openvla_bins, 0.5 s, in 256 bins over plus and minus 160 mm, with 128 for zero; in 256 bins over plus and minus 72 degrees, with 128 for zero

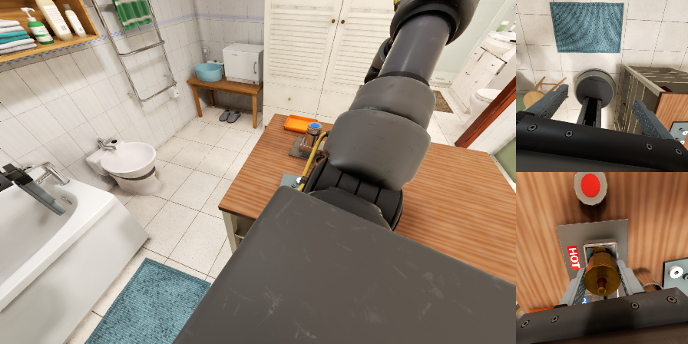R 359 -103 736, 0 70 72, -27 69 -67, 50. L -353 93 269, 0 70 72, 52 -61 60, 110. Base. Head -59 46. Camera 542, 0 -70 -72

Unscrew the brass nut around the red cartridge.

128 129 128 128 107 106 93 128 128 128 128 128 128 255 128 128 128 128 128
